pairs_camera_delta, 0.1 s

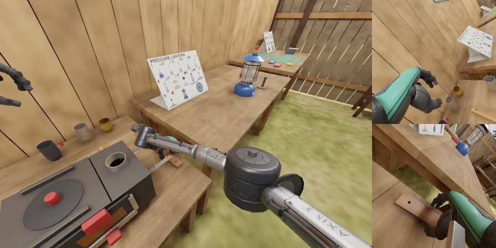R -82 145 644, 0 79 61, 65 -46 60, 54, tips 15 12 124, 24 81 126, 6 81 125, -10 41 66, -21 40 59. L -445 -79 357, -3 41 91, 4 91 -41, 34, tips 15 -22 124, 24 -72 126, 6 -71 125, -10 -40 66, -21 -39 60. Base. Head -3 23. Camera 537, 1 -79 -61

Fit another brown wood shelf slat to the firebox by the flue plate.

R: position x=+0 y=+9 z=+8 rotation rx=+0.2 ry=-0.1 rz=+0.1 grip=+1 thumb thumb_x=+0 thumb_y=+0 thumb_z=+0 index index_x=+0 index_y=+0 index_z=+0 middle middle_x=+0 middle_y=+0 middle_z=+0 ring ring_x=+0 ring_y=+0 ring_z=+0 little little_x=+0 little_y=+0 little_z=+0 | L: position x=+0 y=+0 z=+0 grip=+1 thumb thumb_x=+0 thumb_y=+0 thumb_z=+0 index index_x=+0 index_y=+1 index_z=+0 ring ring_x=+0 ring_y=+0 ring_z=+0 little little_x=+0 little_y=+0 little_z=+0
